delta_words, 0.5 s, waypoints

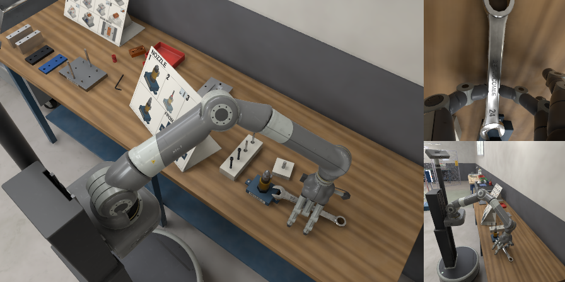R 355 1214 585, -11 99 -6, -44 -11 -89, 16, tips 0 -22 159, 30 95 176, 0 17 162, -30 95 177. Base. Camera 1237, 1 81 58, 100 -1 0

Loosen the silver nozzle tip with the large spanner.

R up 1 open 22t500490500i500517490m500513499r500517490 B500500500
